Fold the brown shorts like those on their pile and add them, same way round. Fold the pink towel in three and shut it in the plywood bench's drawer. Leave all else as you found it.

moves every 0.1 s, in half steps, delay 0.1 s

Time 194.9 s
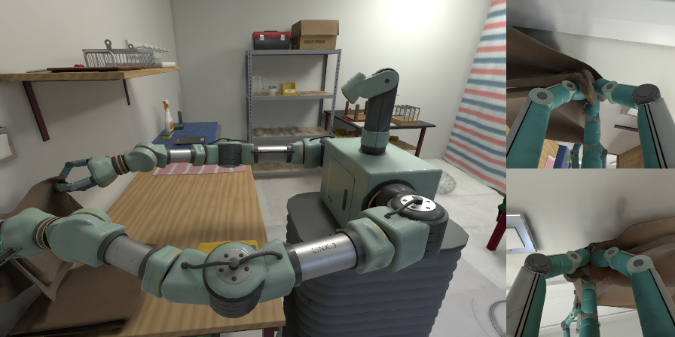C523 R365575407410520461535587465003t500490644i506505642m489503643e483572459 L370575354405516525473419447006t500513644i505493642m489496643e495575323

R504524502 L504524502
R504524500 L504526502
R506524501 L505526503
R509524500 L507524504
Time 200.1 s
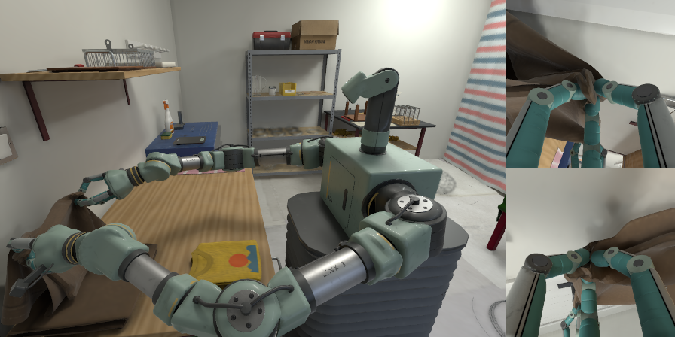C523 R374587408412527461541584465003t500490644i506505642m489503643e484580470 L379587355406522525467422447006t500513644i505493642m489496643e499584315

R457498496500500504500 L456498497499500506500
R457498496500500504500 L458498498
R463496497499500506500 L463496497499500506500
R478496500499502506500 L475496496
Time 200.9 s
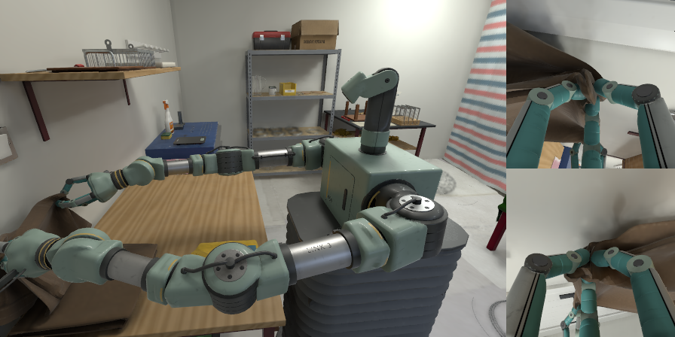C523 R362589407411523461537586465003t500490644i506505642m489503643e483577451 L367589354405518525470420447006t500513644i505493642m489496643e494580329

R510544503 L508542502
R511540501 L510538503
R512532504 L512534504
R516520504501500498500 L516524504500500500500
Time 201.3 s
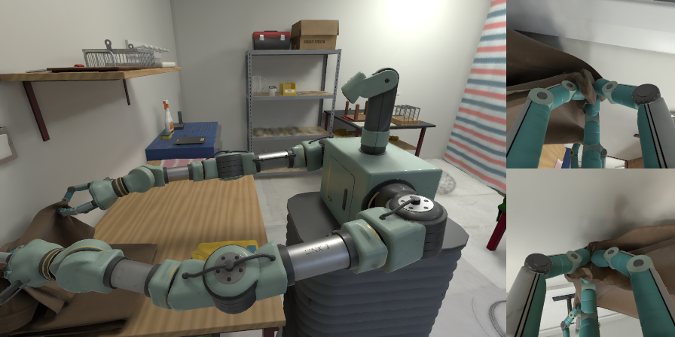C523 R362596407411523461537586465003t500490644i506505642m489503643e484579447 L367596354405518525471421447006t500513644i505493642m489496643e494584331

R521516504 L521518504499500497500
R528510503500500496500e495512556 L528512503500500496500e508506472
R534510504500500496500e496510572 L534510504500500496500e510504460
R540512505500500496500e495508574 L537508506500500496500
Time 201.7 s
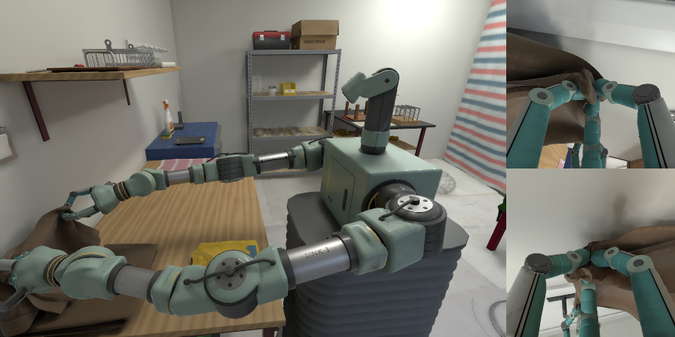C523 R363599407411524461538586465003t500490644i506505642m489503643e483581453 L368599354405520525469421447006t500513644i505493642m489496643e495585328

R545512505498500495500e498512569 L540506505500500496500
R545510505498500495500e503512563 L542506506500500496500
R543506504e503514551 L540502505502500496500
R532502503499500497500e502510530 L531500505
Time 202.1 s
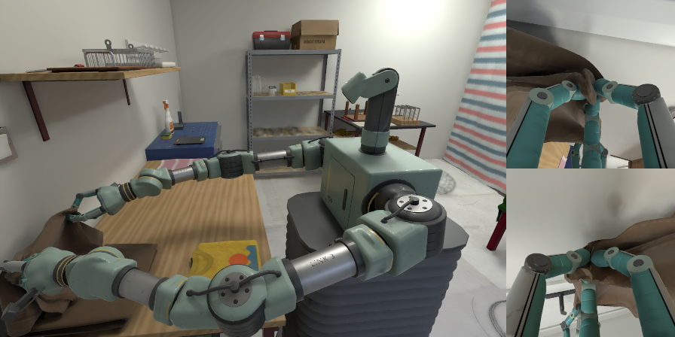C523 R368601408412527461541584465003t500490644i506505642m489503643e483583464 L373601355406522525467422447006t500513644i505493642m489496643e498589320

R521498502e501506512
hold
hold
L506496501
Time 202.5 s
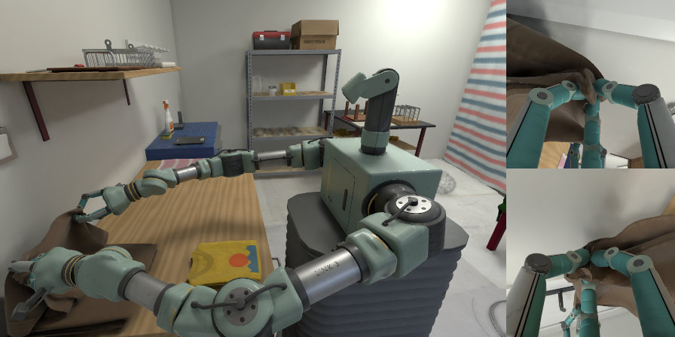C523 R370601408412527461542584465003t500490644i506505642m489503643e484583467 L376601355406523525467423446006t500513644i505493642m489496643e499590319

hold
hold
hold
R509496500 L508496502
R511496501
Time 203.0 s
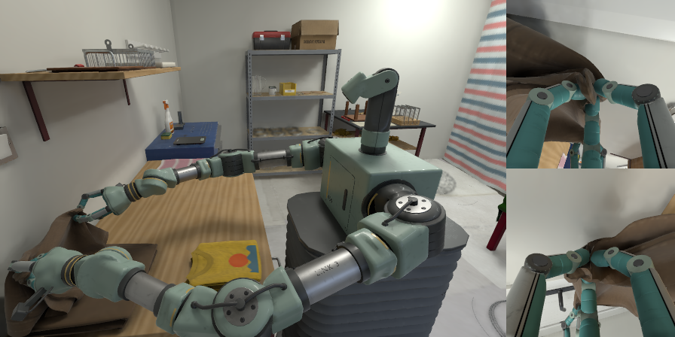C523 R370601408412527461542584465003t500490644i506505642m489503643e484583467 L376601355406523525467423446006t500513644i505493642m489496643e499590318

hold
hold
hold
hold
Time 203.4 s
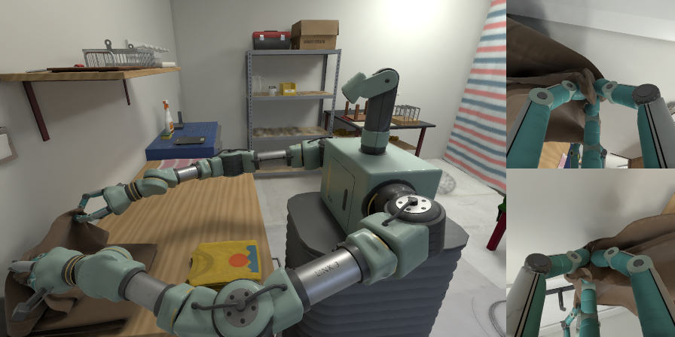C523 R371601408412527461542584465003t500490644i506505642m489503643e484584468 L376601355406523525467423446006t500513644i505493642m489496643e499590318

R513500500501500498500 L514498503499500497500
R520500501502500496500 L521500504
R526502502500500496500 L527502505500500496500
R529502504500500496500 L529502504500500496500
R532504503501500494500 L531502505501500494500
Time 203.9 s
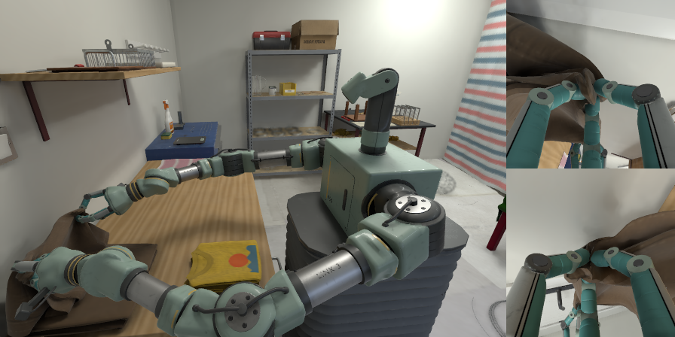C523 R373602408413529461543583466003t500490644i506505642m489503643e484584471 L378602355406525525465423446006t500513644i505493642m489496643e500591316

R535504502501500494500 L532504503501500494500
R535506502501500494500 L534506504501500494500
R537508503500500491500 L536508505499502493500
R537508503500500491500 L537508503500500491500
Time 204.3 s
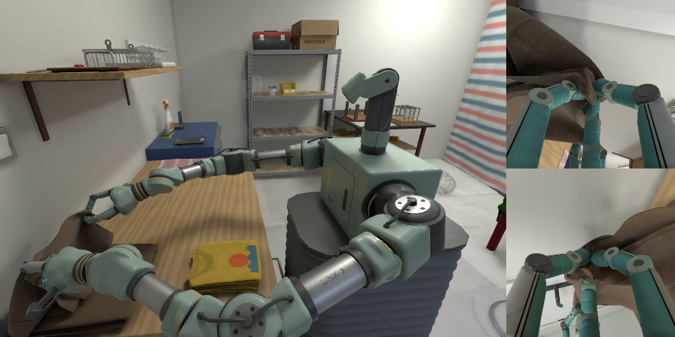C523 R378603408414532461546582466003t500490644i506505643m489503643e485585475 L382603356407528525463425446006t500513644i505493642m489496643e502593312

R538510504500500491500 L538508504500500491500
R539512503500500491500 L538510504501500489500e510498481
R538512504501500489500 L538512504501500489500e510498481
R538514504501500489500 L538514504501500489500e509498482
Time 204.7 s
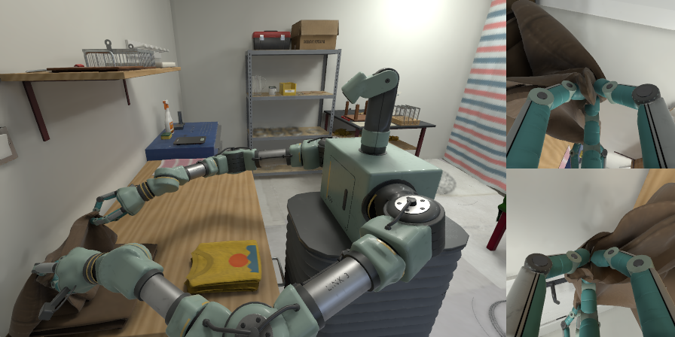C523 R383605409415536461550580466003t500490644i506505643m489503643e486585479 L388605356409532525459427446006t500513644i505493642m489496643e504593308

R538514504502500488500 L540514505501500489500e508500484
R538516504502500488500 L538516504501498489500
R537516503501500489500 L537516503499498488500
R535516502501500489500 L534518504499498488500
